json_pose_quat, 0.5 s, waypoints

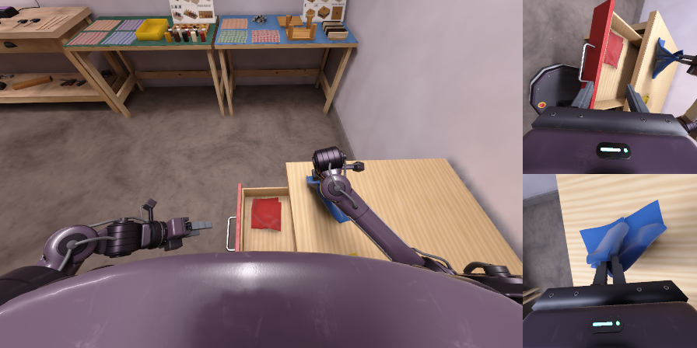R 444 -242 925, 21 -31 -93, -98 -3 -21, 8. L 267 192 929, 29 -60 -74, 16 -73 66, 60. Base. Head 0 58. Camera 121 1 1499, 53 0 -85, 0 -100 0
{"right": {"position": [0.444, -0.242, 0.925], "rotation": [0.036, 0.695, -0.694, 0.184], "gripper": 0.008}, "left": {"position": [0.267, 0.192, 0.929], "rotation": [0.342, 0.924, 0.127, 0.111], "gripper": 0.060}, "base": [0.000, 0.000, 0.000], "head": [0.000, 1.014]}

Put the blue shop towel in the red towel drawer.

{"right": {"position": [0.442, -0.193, 0.881], "rotation": [0.092, 0.691, -0.688, 0.204], "gripper": 0.005}, "left": {"position": [0.267, 0.193, 0.929]}}
